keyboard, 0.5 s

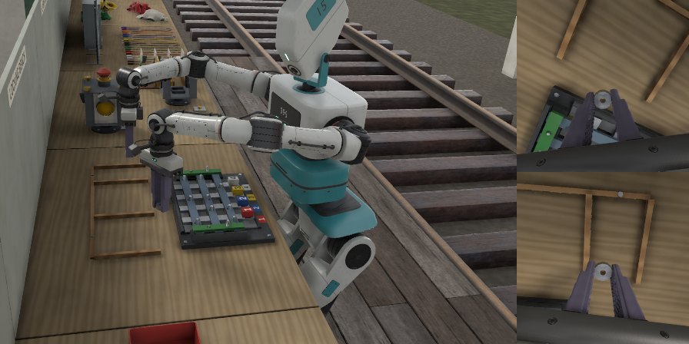R -377 852 1813, -1 100 0, -17 0 99, 25. L -221 856 1474, -1 100 -1, -76 0 65, 25. Base. Camera 953, 3 44 90, 100 -7 0

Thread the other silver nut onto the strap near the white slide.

R> d133 r1 s1 q7 x25 L> d100 r4 s5 q7 x25
